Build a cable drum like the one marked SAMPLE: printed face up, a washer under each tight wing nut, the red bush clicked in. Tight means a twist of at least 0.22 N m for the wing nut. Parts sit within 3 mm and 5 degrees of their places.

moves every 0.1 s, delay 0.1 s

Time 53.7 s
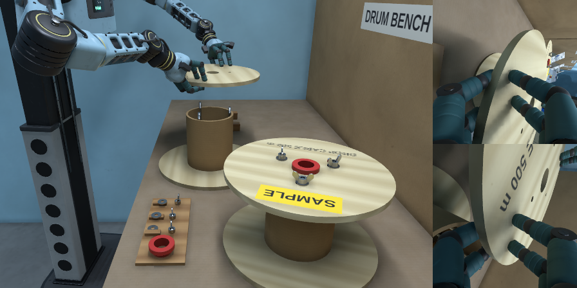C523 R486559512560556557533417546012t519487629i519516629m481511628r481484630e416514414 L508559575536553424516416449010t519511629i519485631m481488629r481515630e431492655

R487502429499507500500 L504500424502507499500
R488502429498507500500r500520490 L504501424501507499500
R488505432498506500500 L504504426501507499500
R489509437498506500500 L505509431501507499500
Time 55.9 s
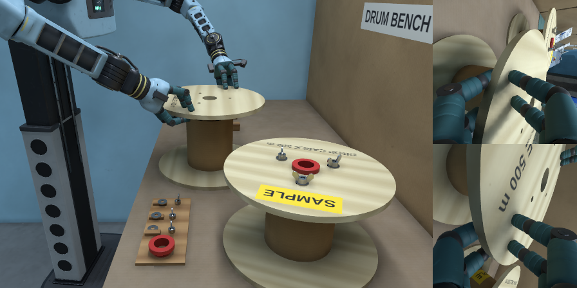C523 R480567469568556547540418540012t519487629i519515629m481511628r481484630e395490405 L511568529525553419508416447010t518511629i519485631m481488630r481515630e461500629

R496508499 L499505500t500492498i500526486
R496508499498500499500 L498506500
R496508499 L498506500
R496508499 L498507500
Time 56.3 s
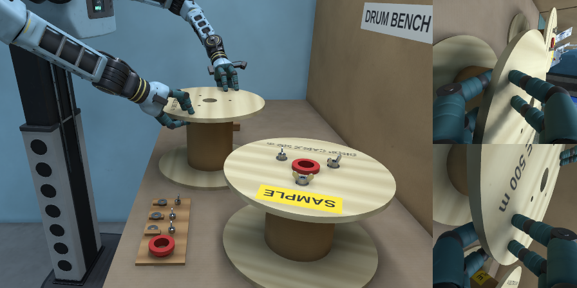C523 R480570469569555547539417540012t519487629i519515629m481511628r481484630e395492405 L511569528525553419507415447010t519511630i519485631m481488630r481515630e461503629

R497508499 L498507500
R497508499 L498507500
R497508499 L499507500
R497508499 L499507500
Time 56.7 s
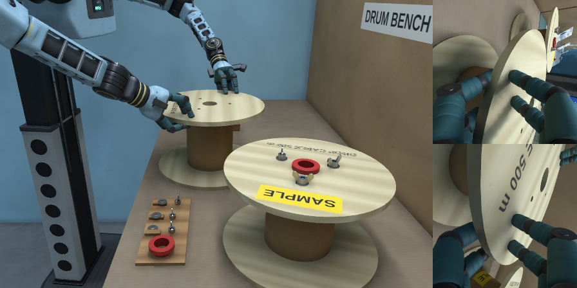C523 R480572469570555546539417540012t519487629i519515629m481511628r481484630e396494405 L511572529525553419506415447010t519511630i519485631m481488630r481514629e460505629

R497508499 L498507500
R497507498 L498507500
R496507498 L498506500
R496507498m500494498r500522488 L498507500
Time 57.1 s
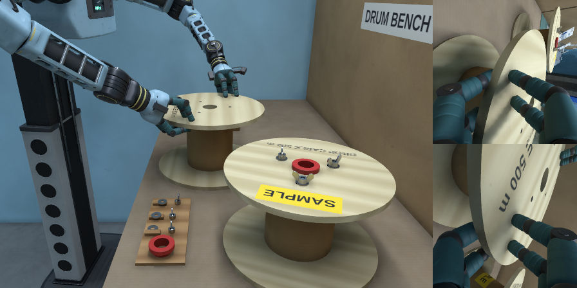C523 R480575469570555546539417540012t519487629i519515629m481511628r481484630e397496405 L511574529525553419506415447010t519511630i519485631m481488630r481514629e460507628

R497507499 L498506500
R497505499 L499505500
hold
R497502498 Li500526485
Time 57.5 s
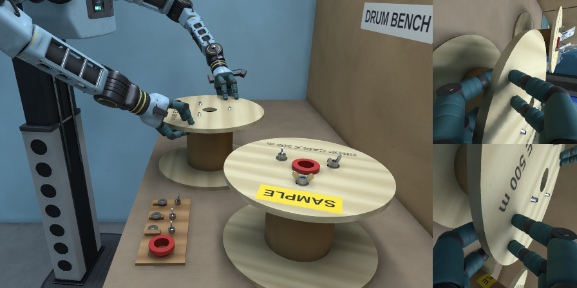C523 R480576469570555546539417540012t519487629i519515629m481511628r481484629e397497405 L511576528525553419506415447010t519511630i519485631m481488630r481514629e459509628

Rt500506498
hold
R498499500499500500500 L499499500501500500500
R498499499
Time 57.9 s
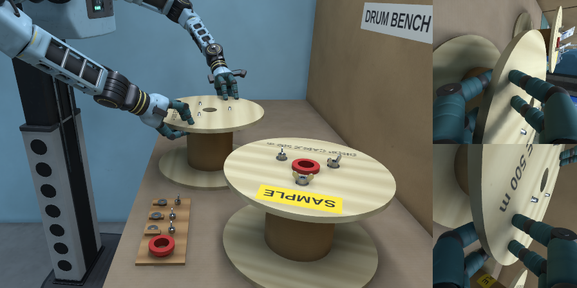C523 R480576469570555546539417539012t519487629i519515629m481511628r481484629e397497405 L511576528525552419506415447010t519511630i519485631m481488630r481514629e459509628

hold
hold
R498499499
hold
R498500499498499501500t500503499i500489496m500497499r500514494 L498499500502501499500t500496499i500517492m500509497r500486495
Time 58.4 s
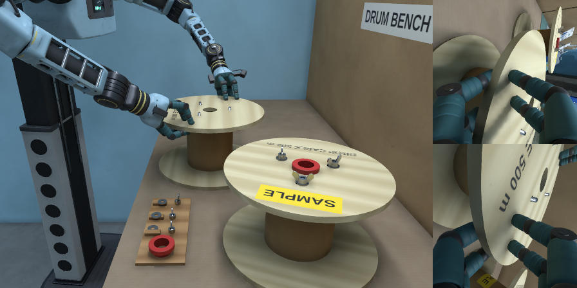C523 R480576469570554547539417539012t519487629i519515629m481511628r481484629e397497405 L512576528525552419507415448010t519511630i519485631m481488630r481514629e459509628

R497499498t500501500i500498499m500499500r500502499 L498499500503501499500t500499500i500503499m500502500r500498499
Rt500498500i500502500m500502500r500498500 Lt500502500i500499500m500498500r500502500
Rt500497500i500504500m500504500r500497500 Lt500504500i500497500m500497500r500504500
R497499497t500491500i500509501m500511501r500493500 L499499503t500510500i500494499m500493499r500508500
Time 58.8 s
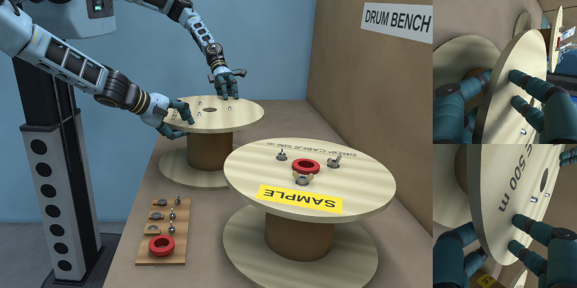C523 R480576469569555547539417540016t519485630i519516629m481512628r481481630e397496405 L511576528525553419506416446014t519512630i519482631m481485631r481516630e460508627

R497499493498500501500t500489501i500511502m500513502r500491501 L500499509t500515501i500489499m500487500r500514501
R496500485497499502500t500491501i500507502 L502499520t500511501i500492500m500490500r500510501
R495500474496499503500m500507502r500497501 L504500534m500494501r500504501
R494500467495499504500 L506499543
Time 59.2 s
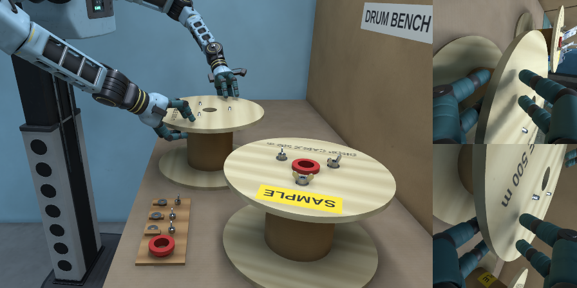C523 R479576466568557546540419542036t519474630i519526631m481524630r481473631e396494405 L512576532525554420506416445036t519526631i519474631m481474630r481528630e458508630

R494499468495499505500i500501500 L506496544
R495499471494499506500 L505492540
R495499474493499507500 L504490536
R495498473492499508500 L504490533
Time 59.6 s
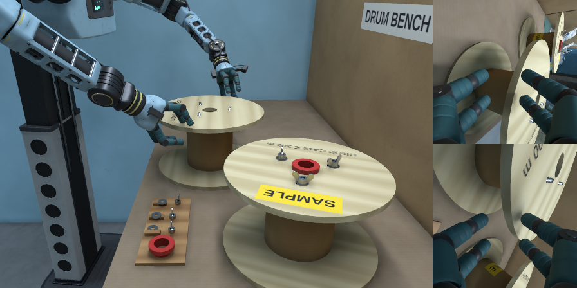C523 R477576456564563543544424547038t519473631i519527631m481526631r481473631e393488405 L514575545525554420505416445038t519527631i519473631m481473631r481527631e452507638

R496498477491498509500 L504490531e488495514
R496498480490498510500e534458504 L503491530e489497515
R497498480488497512500e546448509 L502492525e491500514
R497495481486496514500e560436515 L502491521e495497511
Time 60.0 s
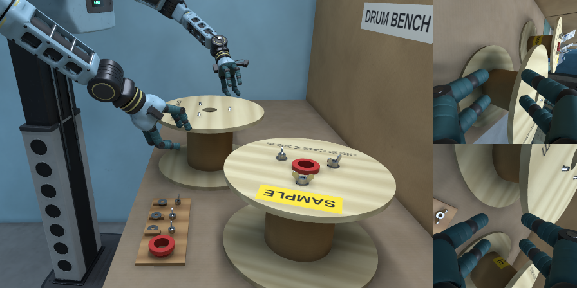C523 R476577447558572538550432554038t519473631i519527631m481526631r481473631e395481405 L515572555525554420506416445038t519527631i519473631m481473631r481527631e448506642

R500493489487493514500e553447514 L502494514
R502497499491493513500e553458519
R500499499495496508500
L499498501
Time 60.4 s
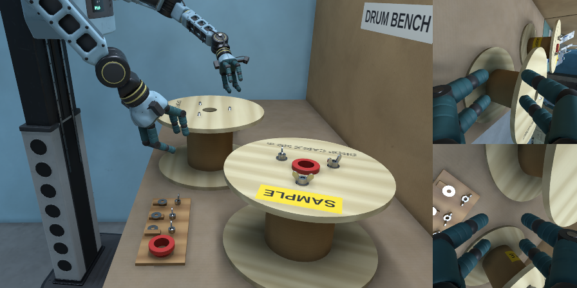C523 R476575442545584530555448565038t519473631i519527631m481526631r481473631e411465410 L516570560525554420506416445038t519527631i519473631m481473631r481527631e447505643

hold
hold
hold
hold
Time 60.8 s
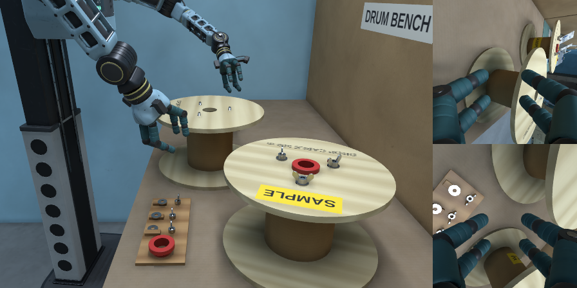C523 R475575441543586529556450566038t519473631i519527631m481526631r481473631e412464411 L516570560525554420505416445038t519527631i519473631m481473631r481527631e446505643

hold
hold
hold
L499500501
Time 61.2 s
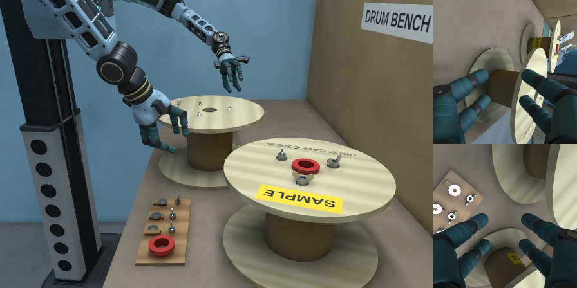C523 R475575441543586529556450566038t519473631i519527631m481526631r481473631e412464411 L516570560525554420506416445038t519527631i519473631m481473631r481527631e447505643

hold
R499500501
hold
hold
hold
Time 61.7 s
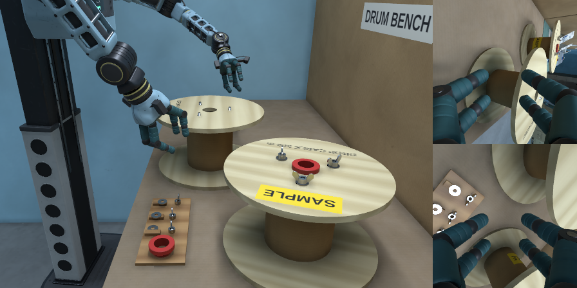C523 R475575441543586529556450566038t519473631i519527631m481526631r481473631e413464411 L516570560525554420506416445038t519527631i519473631m481473631r481527631e447505643

Rm500501500r500499500
Rt500493502i500507502m500507502r500493502
Rt500480503i500520503m500520503r500480503
Rt500469501i500531501m500532501r500469501
Rt500471498i500532498m500532498r500468498
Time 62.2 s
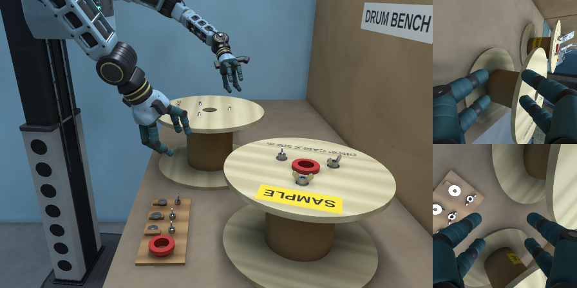C523 R475575441543586529556450566075t519453634i519544634m481544634r481456634e413464411 L516570560525554420506416445038t519527631i519473631m481473631r481527631e447505643

Rt500480497m500522497
hold
hold
hold
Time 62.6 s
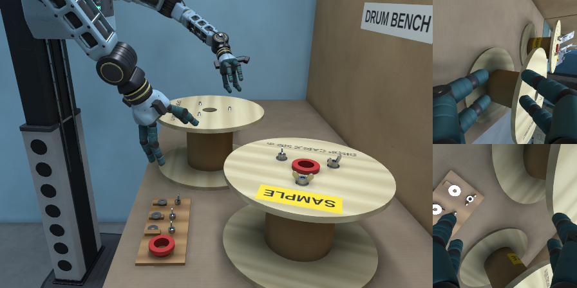C523 R475575441543586529556450566112t519434631i519566631m481565631r481434631e413464411 L516570560525554420506416445038t519527631i519473631m481473631r481527631e447505643

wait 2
Re499502499
Re497504498
Re492506496
Re488509494
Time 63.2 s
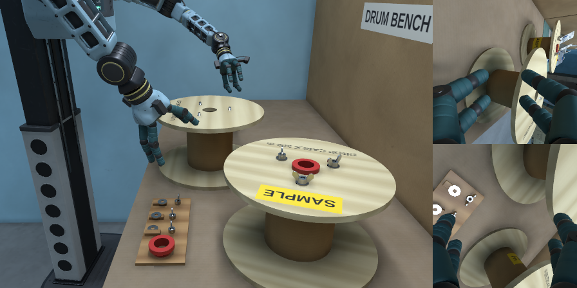C523 R475575441543586529556450566112t519434631i519566631m481566631r481434631e412464410 L516570560525554420506416445038t519527631i519473631m481473631r481527631e447505643

R498499500e483514492
Re477520490
Re471526489
Re470528490
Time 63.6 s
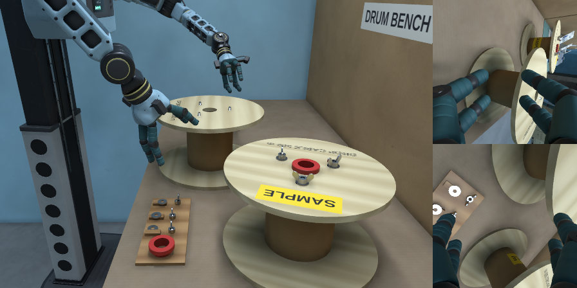C523 R475575441543586529556450566112t519433631i519566631m481566631r481434631e405470407 L516570560525554420506416445038t519527631i519473631m481473631r481527631e447505643

R498500500499499500500t500509500i500491500m500492500r500508500e475527493
R494500499497497501500t500513500i500487500m500488500r500512500
R489502498494494502500t500512500i500488500m500489500r500511500
R484509497490488504500t500512500i500489500m500490500r500511500
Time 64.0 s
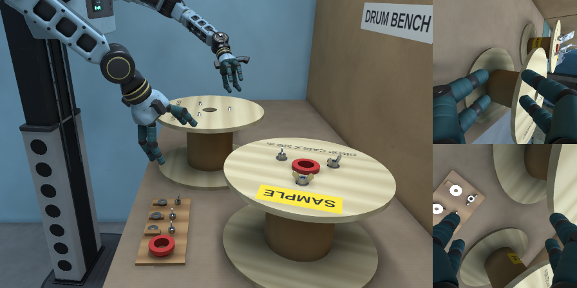C523 R474575441542586528555451568096t519444631i519556631m481557632r481443632e399475406 L516570560525554420506416445038t519527631i519473631m481473631r481527631e447505643

R481518496486483507500t500512496i500488498m500489499r500511499
R483530497483479509500t500512491i500488493m500489497r500511496
R485539496482477510500t500517483i500487487m500489490r500511489
R488544495483476510500t500515484i500484483m500483482r500517482
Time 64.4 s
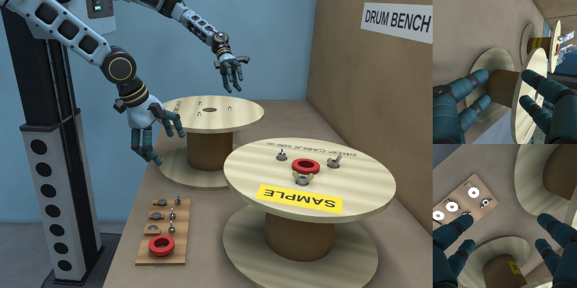C523 R469582440530593521543467584066t519460625i519542627m481544630r481456629e398484405 L516570560525554420506416445038t519527631i519473631m481473631r481527631e447505643

R489546495483476511500t501511489i500487486m500485484r500515485
R489547497484475512500t500509494i500490490m500489488r500511488
R489546499486476513500t500508497i500492494m500492492r500508493
R491541501488477512500t500502499i500493497m500492496r500508496
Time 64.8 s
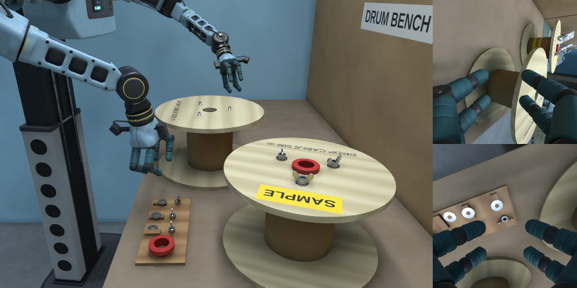C523 R465597437514598510520487597034t519476610i519527611m481527613r481473612e394510409 L516570560525554420506416445038t519527631i519473631m481473631r481527631e447505643

R492535502490481510500t500502500i500498499m500498498r500502498
R494525501493485508500t500501500i500497499m500497499r500503499
R496516501495490505500t500502498i500497498m500497498r500503498
R498508500t500501499i500498499m500498499r500502499
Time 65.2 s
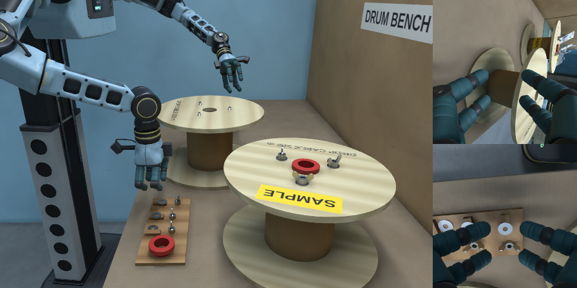C523 R462609437502600502500498600026t519479610i519522609m481522609r481478609e396521414 L516570560525554420506416445038t519527631i519473631m481473631r481527631e447505643

Ri500499500m500498500r500502500
R499501500
R499500501
hold
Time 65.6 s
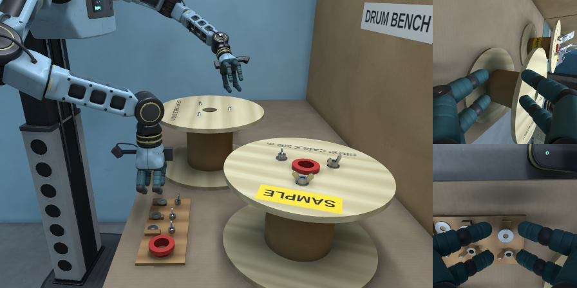C523 R462610437500600500497500600024t519480609i519520609m481520609r481480609e397522414 L516570560525554420506416445038t519527631i519473631m481473631r481527631e447505643

hold
R499503501
R499509501
R499516501
R499520501
